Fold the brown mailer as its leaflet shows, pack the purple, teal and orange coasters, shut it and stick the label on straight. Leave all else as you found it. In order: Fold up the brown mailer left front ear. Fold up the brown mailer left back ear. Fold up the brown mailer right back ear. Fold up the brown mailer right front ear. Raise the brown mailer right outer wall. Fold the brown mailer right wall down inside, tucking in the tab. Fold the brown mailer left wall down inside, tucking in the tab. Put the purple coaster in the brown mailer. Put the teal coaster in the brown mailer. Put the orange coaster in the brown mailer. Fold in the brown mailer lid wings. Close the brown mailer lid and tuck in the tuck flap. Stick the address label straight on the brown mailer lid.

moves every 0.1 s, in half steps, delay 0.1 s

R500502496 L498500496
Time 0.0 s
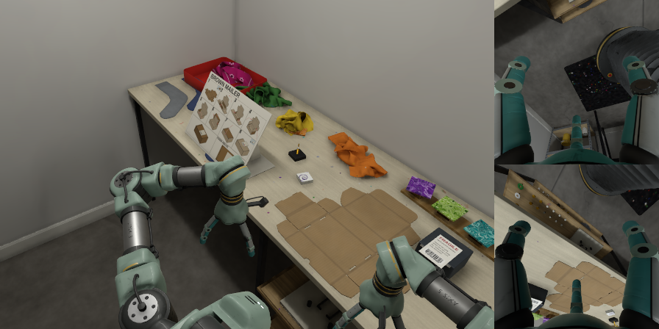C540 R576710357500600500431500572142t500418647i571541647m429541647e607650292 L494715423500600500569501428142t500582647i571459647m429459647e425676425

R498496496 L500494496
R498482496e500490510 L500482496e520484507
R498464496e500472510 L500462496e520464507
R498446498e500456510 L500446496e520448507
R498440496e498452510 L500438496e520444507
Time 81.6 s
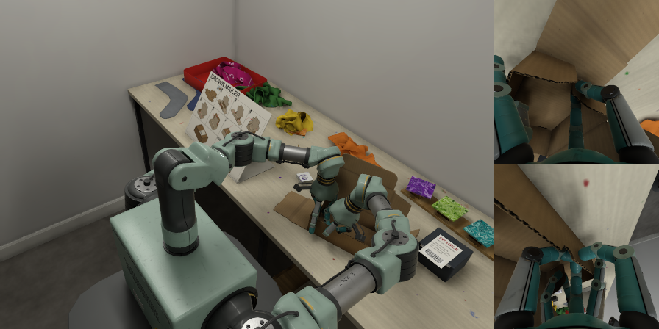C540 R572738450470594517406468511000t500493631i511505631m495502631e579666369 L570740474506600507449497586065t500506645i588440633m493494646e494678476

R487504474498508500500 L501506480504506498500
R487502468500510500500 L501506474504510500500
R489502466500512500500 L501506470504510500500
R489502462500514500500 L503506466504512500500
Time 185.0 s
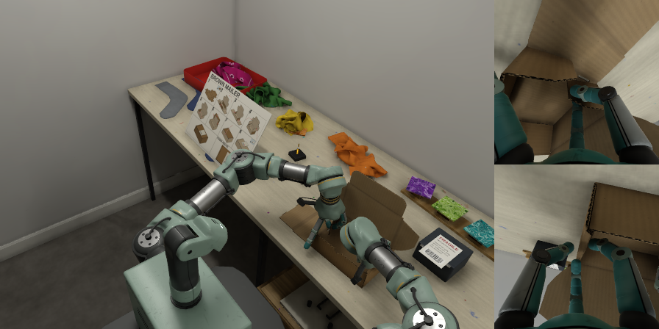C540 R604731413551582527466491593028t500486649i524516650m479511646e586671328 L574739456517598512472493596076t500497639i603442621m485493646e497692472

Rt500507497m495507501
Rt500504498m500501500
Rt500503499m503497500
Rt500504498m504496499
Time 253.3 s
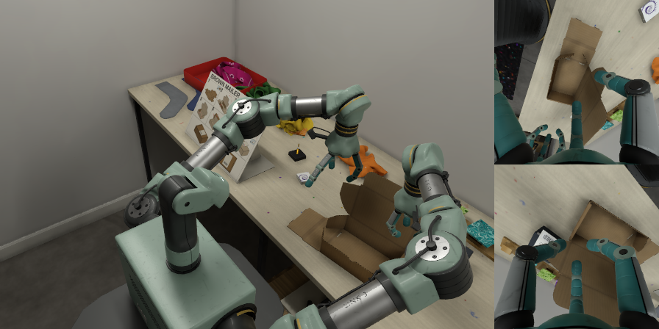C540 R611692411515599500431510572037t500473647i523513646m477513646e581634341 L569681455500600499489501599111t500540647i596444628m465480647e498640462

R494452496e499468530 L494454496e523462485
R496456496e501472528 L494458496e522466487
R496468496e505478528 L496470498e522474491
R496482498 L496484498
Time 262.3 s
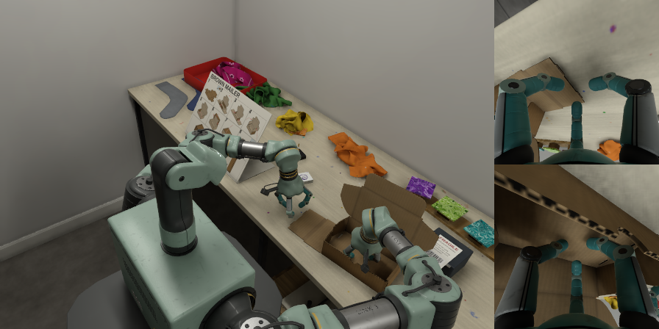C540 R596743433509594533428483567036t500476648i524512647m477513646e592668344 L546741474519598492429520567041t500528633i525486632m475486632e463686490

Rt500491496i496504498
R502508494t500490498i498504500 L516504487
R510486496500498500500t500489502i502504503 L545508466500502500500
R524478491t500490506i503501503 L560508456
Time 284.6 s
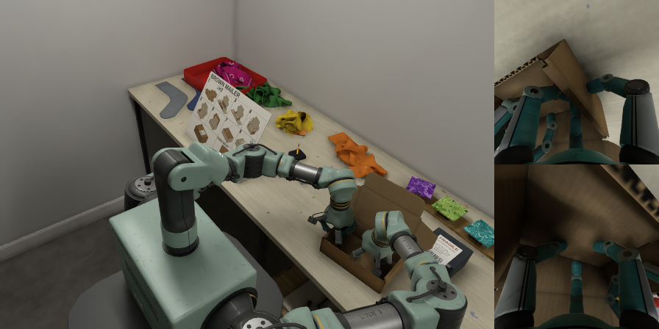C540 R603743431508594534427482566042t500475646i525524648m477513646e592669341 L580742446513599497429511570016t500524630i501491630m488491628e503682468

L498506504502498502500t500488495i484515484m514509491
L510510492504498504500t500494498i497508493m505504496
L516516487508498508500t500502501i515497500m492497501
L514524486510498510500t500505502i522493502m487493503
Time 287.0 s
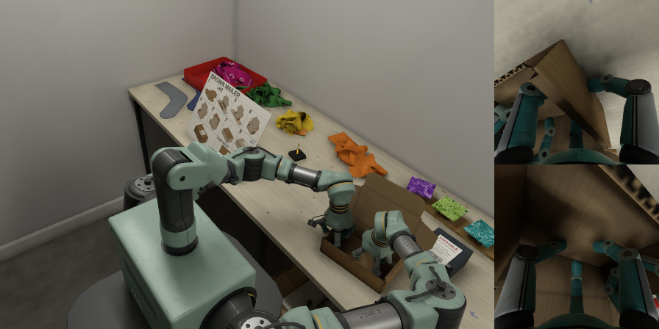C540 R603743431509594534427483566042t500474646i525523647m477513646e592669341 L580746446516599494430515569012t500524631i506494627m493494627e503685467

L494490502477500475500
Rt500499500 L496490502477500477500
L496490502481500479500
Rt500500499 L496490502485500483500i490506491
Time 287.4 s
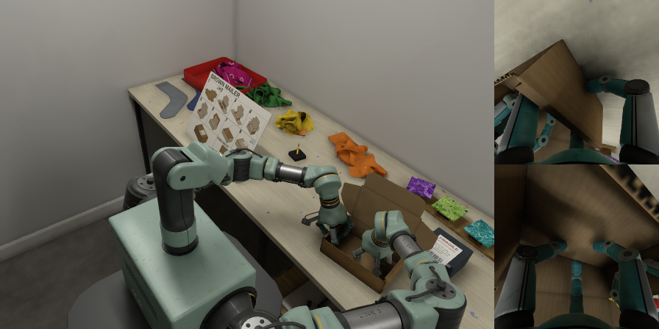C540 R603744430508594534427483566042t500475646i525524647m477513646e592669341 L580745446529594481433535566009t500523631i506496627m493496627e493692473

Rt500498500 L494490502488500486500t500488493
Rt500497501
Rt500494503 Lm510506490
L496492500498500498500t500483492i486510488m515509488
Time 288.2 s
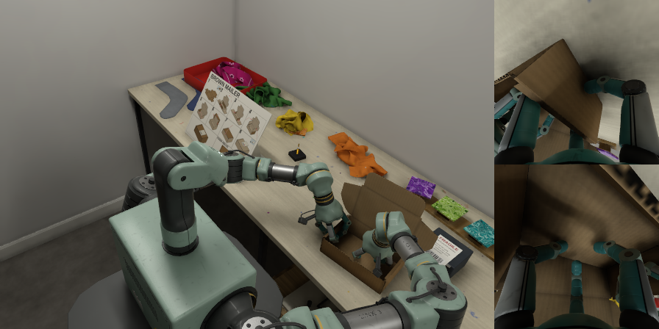C540 R603744430508594534427482566041t500476645i524525647m477513646e593669340 L580744446536590475436543564008t500521632i505495630m493495630e488696475

Rt500489505
R494528496t500486505 L498500500506500506500
Rt500484504 L496504500514500514500
L496508500521500523500
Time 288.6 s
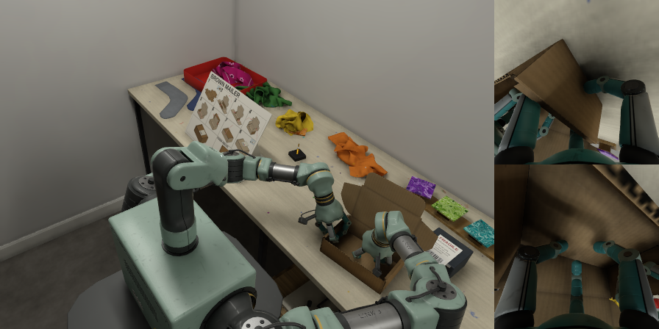C540 R603743430509594534427483566041t500476647i524525647m477513646e593669341 L579744446534591477435540565007t500520632i505495630m494495630e488695475

L498510498525498527500
L498510500527498527500
L496512500525498527500
L496512500521498523500i484510485m516510485
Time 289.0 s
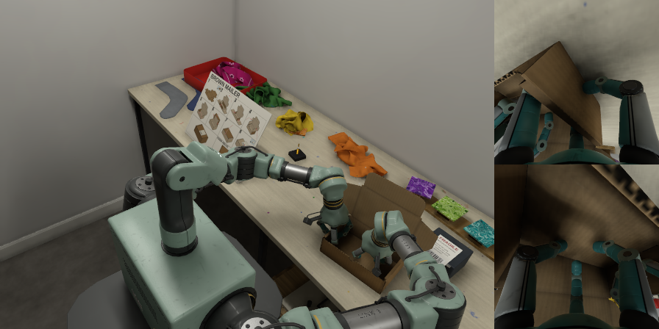C540 R603743430509594534427483566041t500475646i524524647m477513646e592669341 L579745447519598492430520569006t500518632i505496629m493496629e497688471

L496514500517498521500t500482488i482512484m518511484
L496512502512498514500
L494512502
hold
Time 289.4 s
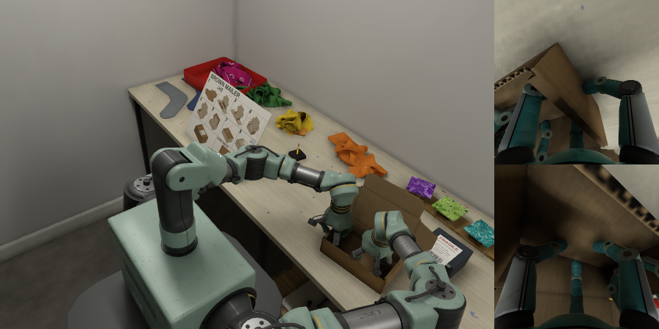C540 R603743430509594534427483566041t500475646i524524647m477513646e592669341 L579745447508600502428505570005t500517632i505496630m494496630e505682466

hold
R496500490498498502500
R499474484498494502500
R503462480496482500500
R507458482496468498500t500509496i502499500
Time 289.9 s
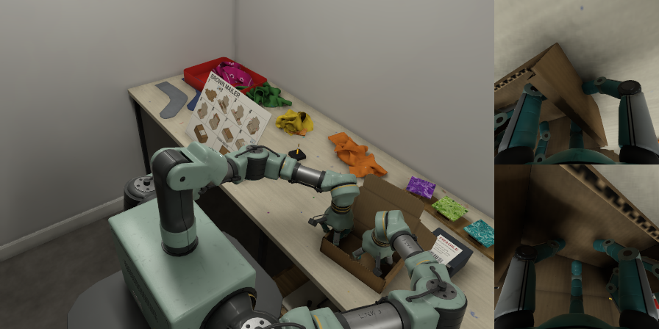C540 R603742429508594533426483566048t500467649i529522649m477513646e593668340 L579746447508600502428504570005t500517632i505496630m494495630e505682465

R507468484494458496500t500512496
R509478484492454496500 L494510500500500500500
R509484484492452496500
R508486486492452496500
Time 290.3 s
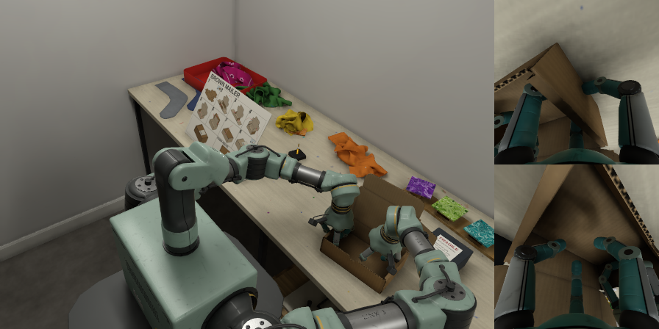C540 R605736426502595531414486549045t500473646i530522649m477513646e593664338 L579746447508600502428504570005t500517632i505496630m494496630e505682466

R506486486492454494500
R508486486492454494500
R508486486492454494500
R509488484492452496500
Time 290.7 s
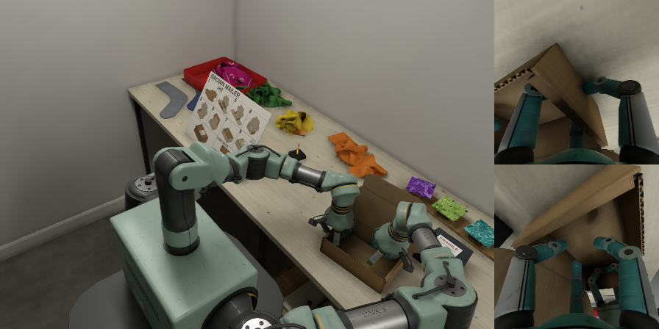C540 R607734424497596527403491522044t500474646i530522649m477513646e593661339 L579746447508600503428504570005t500517632i505496630m494496630e505681466

R506488486492452496500
R506486486492452496500
R506486486494454494500
R506488486494456494500
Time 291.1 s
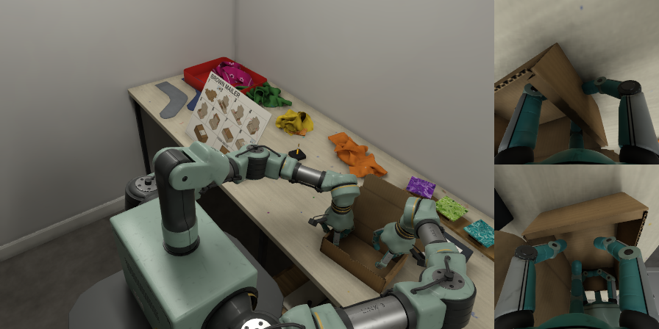C540 R609731422493598521400494494044t500474646i530522649m477513646e592659341 L579746447508600503428504570005t500517632i505496630m494496630e505681466

R504492488496470496500
R500496494
R496498498498496500500
hold
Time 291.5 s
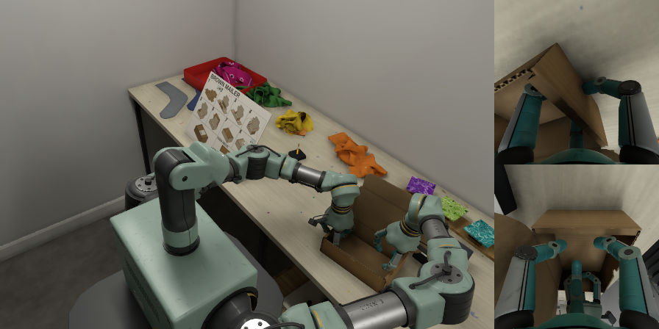C540 R611730420491598517404496474044t500474646i530522649m477513646e592657342 L579746447508600503428504570005t500517632i505496630m494496630e505681466

hold
R496502498
hold
hold
R496502498
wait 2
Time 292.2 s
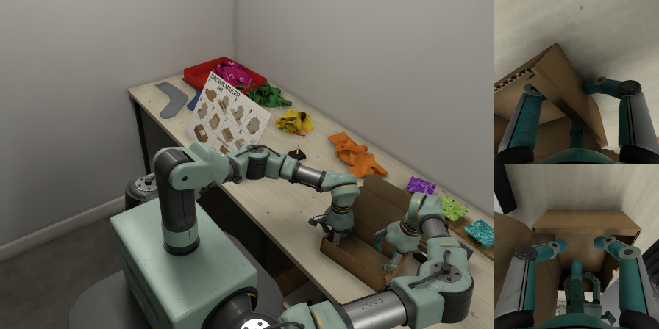C540 R610730420491598516404495474044t500474646i530522649m477513646e592657342 L579746447508600503428504570005t500517632i505496630m494496630e505681466

Rt500511501i490490499m487507501
Ri491491500m483510503
Rt500509500i490491499m483510502
Ri489493499m483510501
Ri491494498m483510499
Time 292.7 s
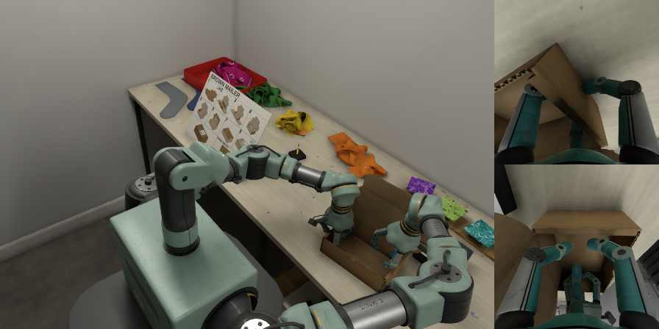C540 R611730420491598516404495474041t500484647i522513648m463522649e592657342 L579746447508600503428504570005t500517632i505496630m494496630e505681466

Rm483510498
Ri497498499m483510497
Rm483510496
Rm483510494
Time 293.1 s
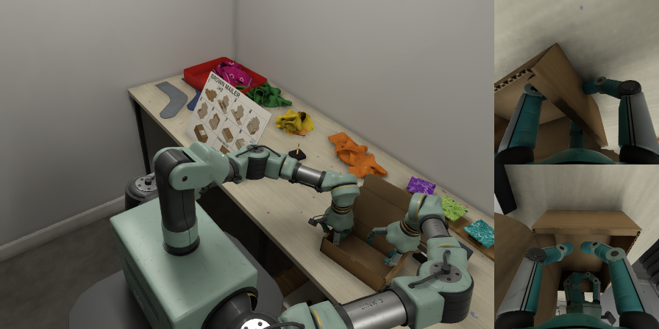C540 R611730420491598516404495474048t500485646i514508647m444533647e592657342 L579746447508600503428504570005t500517632i505496630m494496630e505681466

Rm483510493
Rm483509492
Rm486508492
Rm488507493
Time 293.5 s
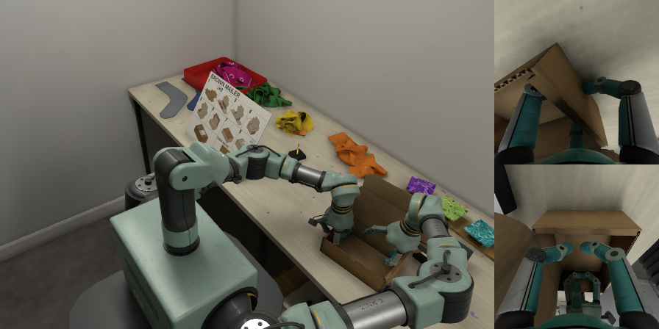C540 R611730420491598516404495474064t500485646i514508647m423544641e592657342 L579746447508600503428504570005t500517632i505496630m494496630e505681466

Rm491505494
Rm493504496
Rm494503496
R496500500m495503496
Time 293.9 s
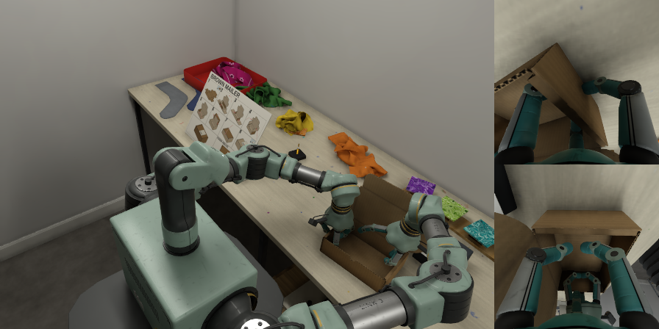C540 R611730420491598516404495474073t500485646i514508647m411551633e592657342 L579746447508600503428504570005t500517632i505496630m494496630e505681466

Rm495503496
Rm495503496
R494500498
Rm498501498
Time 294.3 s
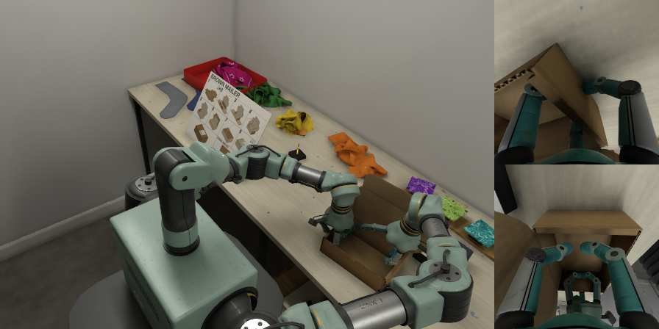C540 R611730420491598516404495474080t500485646i514508647m403556627e592657343 L579746447508600503428504570005t500517632i505496630m494496630e505681466

hold
R482518503498500496500
R458548513492500492500
R437570524488500490500
R435568536490502490500
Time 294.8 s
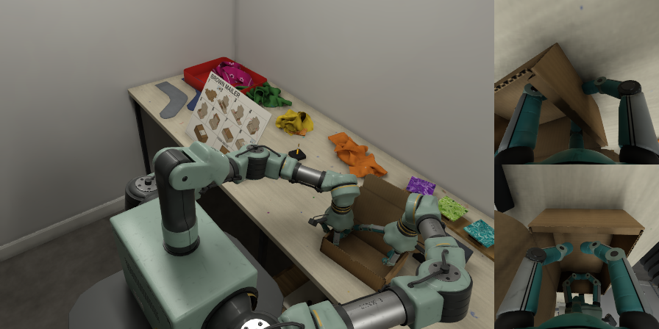C540 R610731420492598516404496474079t500485646i514508647m403556627e592658344 L579746447508600503428504570005t500517632i505496630m494496630e505681466

R447554536494502494500
R463538531
R477526517
R486514508m498501498
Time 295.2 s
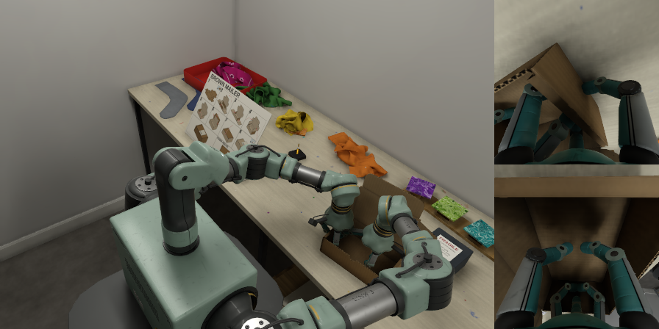C540 R600743427497599510403500475079t500485646i514508647m404555628e589663352 L579746447508600502428504570005t500517632i505496630m494496630e505681466

R488506504m496503495
hold
Ri500501500
Rm496504495
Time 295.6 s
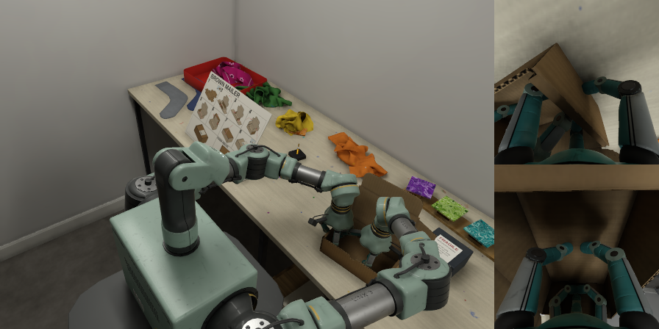C540 R599744428497599511403499475077t500485646i513507646m406554630e589664352 L579746447508600503428504570005t500517632i505496630m494496630e505681466

Ri500502501m496504496 L498510498t500491494i490506492m510506492
L500506500498502498500t500501500i499500500m501500500
L502504500496504496500t500502500i501499500m499499500
L504500496492502494500t500503500i502498500m498498500
L504494492488502490500t500503500i503498500m497498500
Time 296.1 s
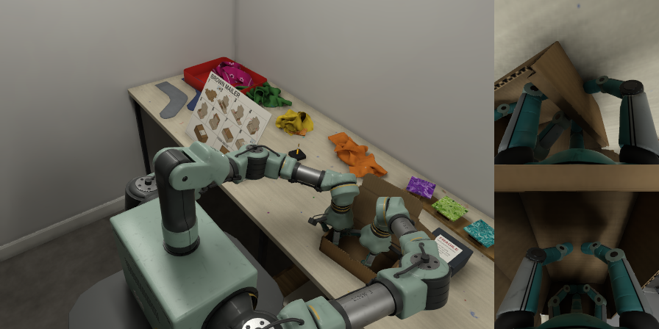C540 R599744428496599511403499475078t500485646i513509647m406555630e588664353 L579746448509600502429505570008t500520633i506496631m492496631e504682466

R490502500498498498500 L502488490485502483500t500505500i510494501m491495501
L502482492481502479500t500507500i513493501m489494501
L500476492477502475500t500505500i511494502
R492502498498498498500i502498499m498500497 L500470494473502473500i507497501m494497501
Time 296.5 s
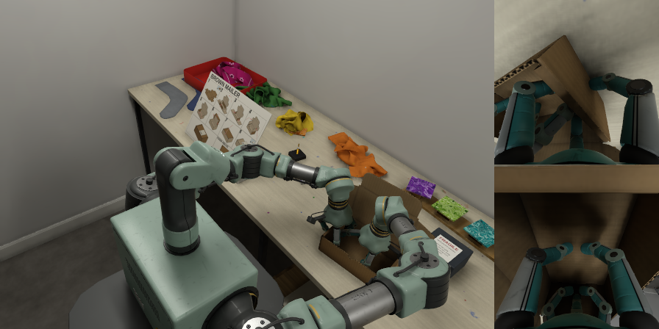C540 R598744428497599510403500475078t500485646i512509647m405555630e588664353 L581743447518598492431518570029t500530634i515490631m484491632e501684469

R494504498496498496500i503496499m499499499 L496468498471502471500t500498499m497498501
R494506498i504496499m500498500 L496466500471502469500t500496498
R494506498496500494500i504497500m498499499 L494464500471500471500t500494496
R494506496496500496500i503500502m495502496 L494464500473500471500t500493496
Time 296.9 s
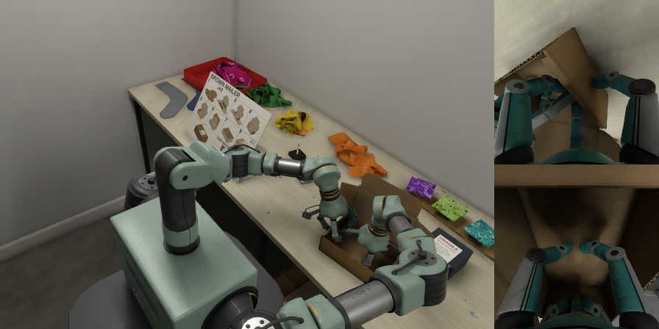C540 R598745428498600509403501474076t500485646i514505645m406553631e588664354 L581738446534591476437541565037t500533635i520488632m480488632e492690475

R494508496494500496500t500499501i502503503 L494466498473502473500t500492496
R494508496494500496500 L496470498475502473500t500492496
R494510498494500494500i499505502m496505494 L496474498477502477500t500491496
R492512498i500508502m496506494 L498480496483500481500t500491496
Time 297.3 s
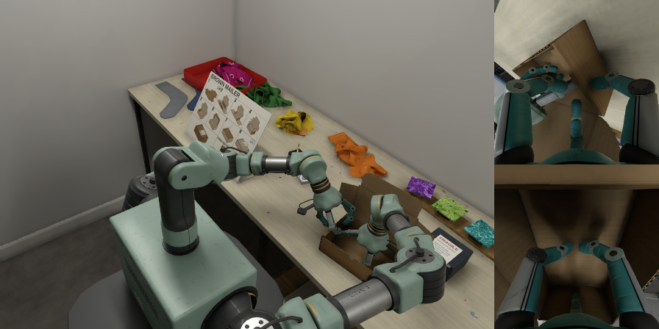C540 R598745428501600507403502474076t500485647i513505646m406553631e587663355 L580732447547580462445560558036t500531633i520488632m480488633e483696478

Ri501510503m497506495 Lt500490497
Rt500499500i502511503m496507494 L502496492
Ri503512504m495506494 Lt500491497
Ri505512504 Lt500491497
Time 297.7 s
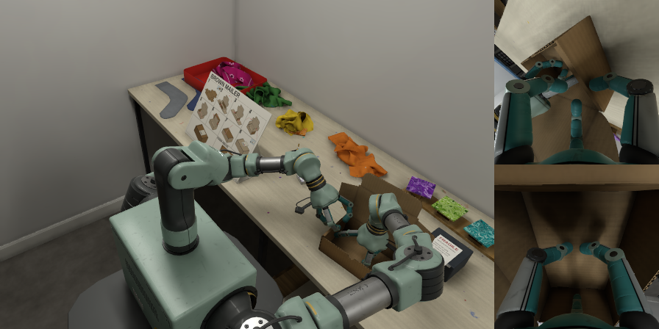C540 R599745428503600506403504475077t500484647i512508646m406556630e587663356 L580730447552574458448567554035t500529632i520488632m480488633e479700479

Ri503500501m496499497 Lt500491498
R488512500t500501500i505499502m494498496 L500498494498502498500t500497500i496502500m504503500
R488514500i507498502m492497494 L496498502496504496500t500499501
R490516500498500500500i508500503m492498494 L492498508m504503500
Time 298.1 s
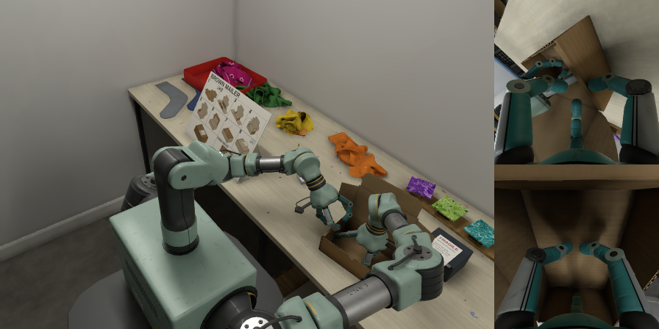C540 R598745428502600506403504474076t500484647i512507646m407554632e587663356 L580730448552574457449567554032t500528632i519489632m481489633e478700479

R492518500t500502500i509501504 L490500512500502500500t500499500i496503500m504502500
R492518500t500502499i510503504m494502494 L490500510t500498500i500501500m501500500
R492520500 L494502506t500493498i495503497m506503496
R492522500500502502500 L496502502502500502500t500495500i498501500m502501500
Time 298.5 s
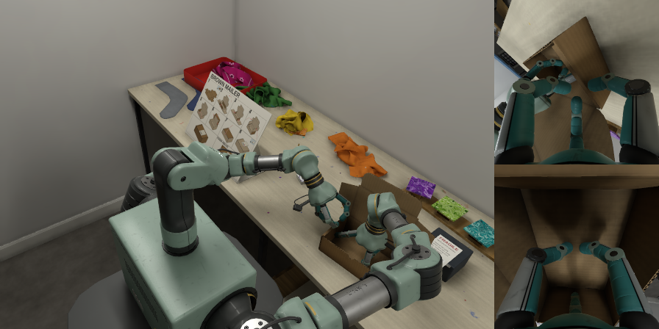C540 R598745429503600505403504474075t500485647i512506646m406550633e586663357 L578729449552573456450568554025t500527633i515491632m485491633e477700480

R492520500t500499500i502503502m498509494 Lt500494500i498501501
Rt500498502i502504504m499511494 Lt500495501
Rt500496502i501505503m500512493
Ri500505503m499510493 Li499500500m501500500
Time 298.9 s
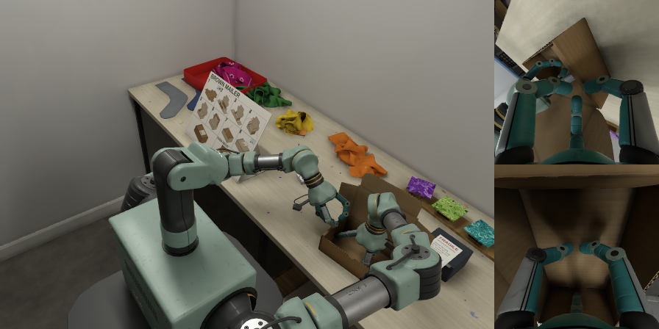C540 R598745429502600505403504476074t500486646i513506645m409555633e586663357 L578729449552574457450567555017t500519633i513492633m487492632e477699480

Rt500494503i499506503m496506494 Lt500494496i491505494m509505494
Rt500493503m492500494 Lt500498500i500500499m500501500
Li502499501m498499501
Rt500498500i503502502m489493494 Lt500501502
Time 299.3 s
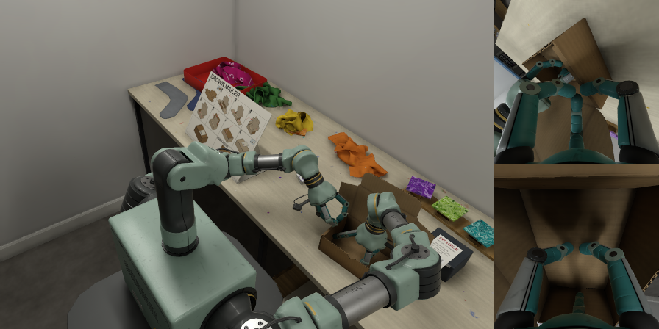C540 R598745429503600505403504475074t500485647i511507646m410559632e586663358 L578729449552574457450567555009t500515631i510494630m490495630e477699480

Ri507503503m489493494
Rt500498500i511503503m489494493
Ri515504505m491496494
Rt500497502i519505506m494502494
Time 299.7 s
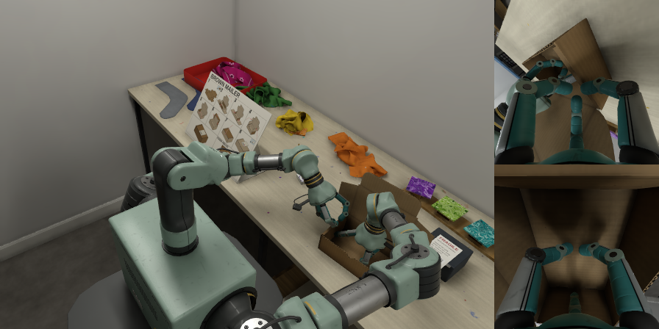C540 R598745429503600505403504475073t500485645i510507645m405548632e586663358 L578729450552574457450567555015t500515633i513492633m487492633e477699480

Rt500497503i519504506m497507494
L498502500
hold
hold
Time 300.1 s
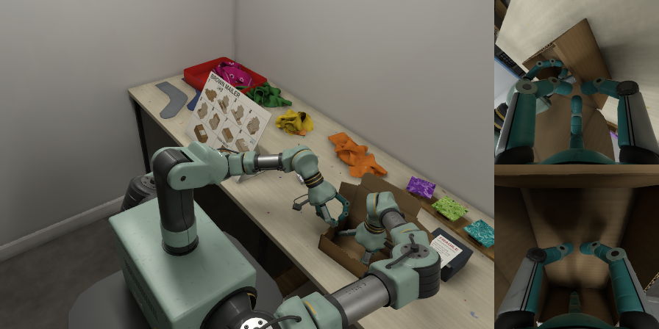C540 R598745430503600506403504476074t500486646i513507645m406549633e586663358 L578729450552574457450567555015t500515633i513492633m487492633e477699480

L498508500
L498516504500502500500
L496522504
L496522502
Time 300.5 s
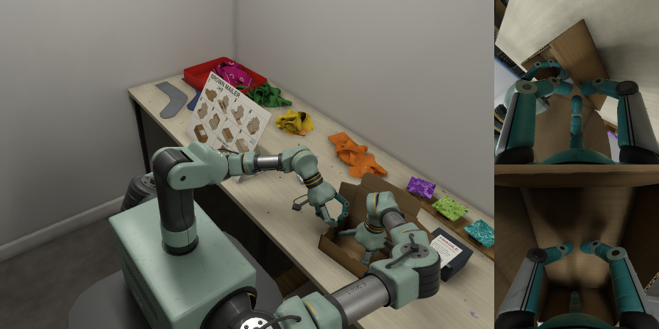C540 R598745430503600506403504476075t500485647i514507645m407549634e586663358 L578731451551574457450567555014t500514631i513492633m487492633e477700480

L498518498t500502502
Li500501500
Lm500501501
Li500503500m500502501
hold
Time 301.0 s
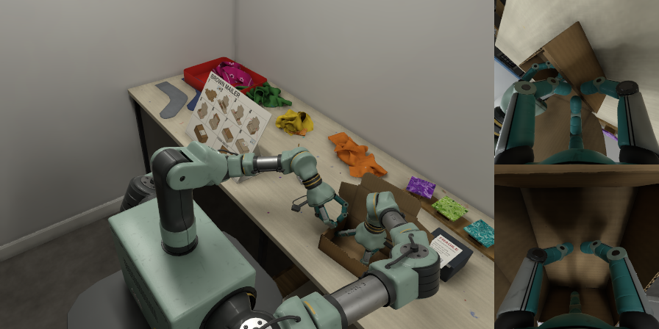C540 R598745430503600506403504476075t500485647i514507645m407549634e586663358 L578732451552574456451567555016t500516633i514491633m487491632e476700480

hold
L498516498i499504500m500503501
L496522498
L496528500
L496532500
L496534500i499505500
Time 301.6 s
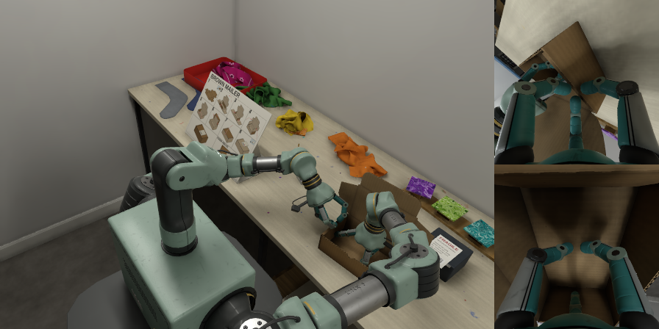C540 R598745430503600506403504476075t500485647i515507645m407550634e586663358 L578733451552573456451568555017t500516633i513490633m487490632e476701480

L496536500i499507500m499505502
Lm499506502
Lm499507502
Li499509499
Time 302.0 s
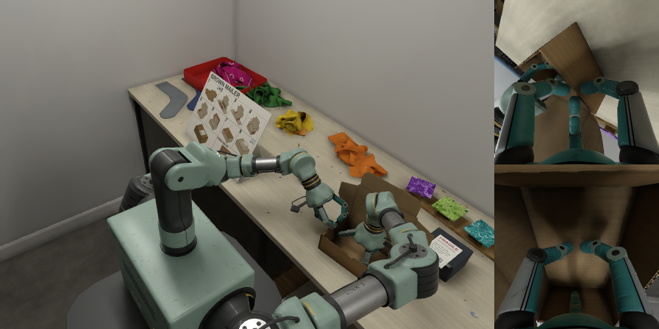C540 R598745430503600506403505476075t500485647i515506645m407550634e586663358 L578733451553573456452568555018t500516633i513488633m487489632e475701480

Li499510499m499508502
Lm499509502
Li499511499
L496538498i499512499m499510502
L496542500i499512498m499511501
L496548500i499513498m498511501
L494550500i499514498m498512501
L494550500
Li499515498m498513501
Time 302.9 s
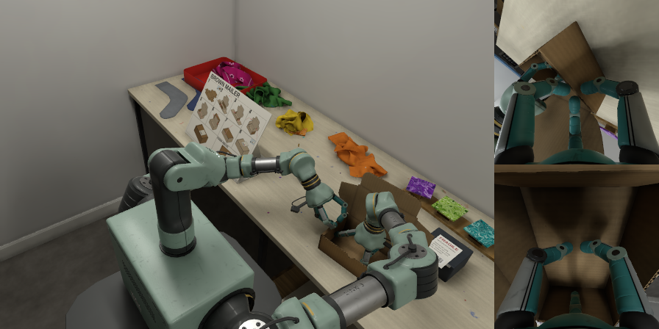C540 R598745430503600506403505476075t500485647i515506645m407550634e586664358 L578733451553572456453569555018t500516633i513488633m487489632e475702479

Lm498514501
Li499516497
Li499517497m498515501
Lm497515501
L496538500i499518497m497516501
L496526498i499518497m497516501
L498512496i499518497m497516501
L498502498i500517497m497515501
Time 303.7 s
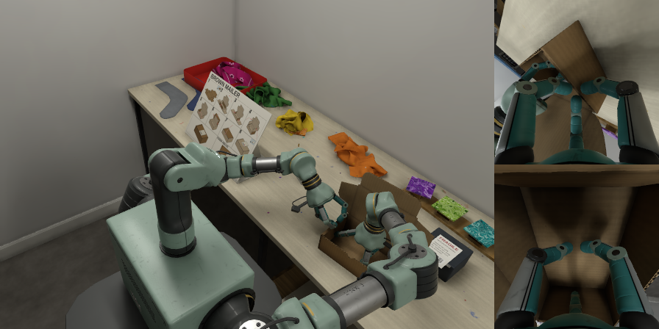C540 R598745430503600506403505476075t500485647i515506645m407550634e586664358 L578732451553572456452569555015t500516633i513491633m487492632e476701479

L498492498t500498499i500515496
L498484498m496511499
L496486498t500494497i500511494
Li501510493m495507499
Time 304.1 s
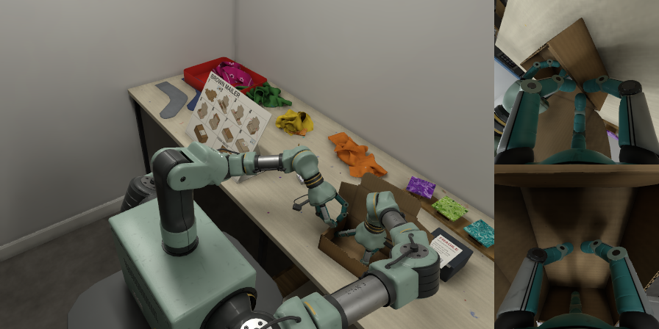C540 R598745430503600505403504476075t500485647i515507646m408551634e586663358 L579730451551574457450567555016t500520635i514498636m486501633e477700480

Rt500499500i497501502m496507494 Lt500492496i500509492m498500499
Rt500498499i493500501m497508494 Li499508491m502490500
Rt500497499i490500500m498510494 Lt500493496i498499496m504488500
Rt500497500i490500500m498508494 Lt500499500i500491503m503490500
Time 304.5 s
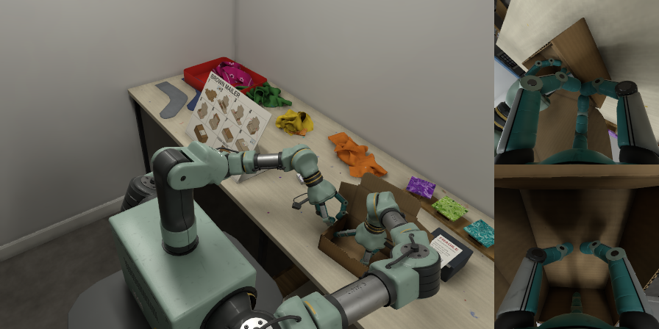C540 R598745429503600505403504476075t500485646i512506645m407555632e586663358 L578729451551574457450567555013t500513631i514506628m485500632e477699480

Rt500497501i494502501m498505495 Lt500503501i501490504m501495500
Rt500496504i503504504m495501495 L500502500i500491504
Rt500499503i513504503m491497494 L500502498t500503501i499494502m500499500
Rt500498505i513501503m490495494 Lt500501501
